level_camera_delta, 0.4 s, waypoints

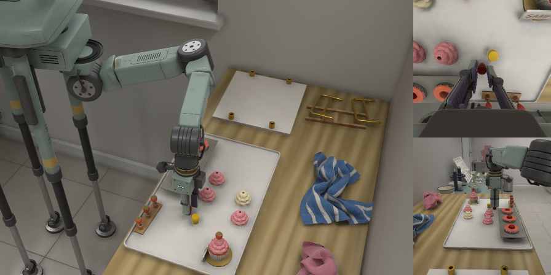R -47 1078 894, 0 100 0, -35 0 -94, 20. Camera 1940, 0 68 74, 100 0 0

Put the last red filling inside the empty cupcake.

R495461521500501500499
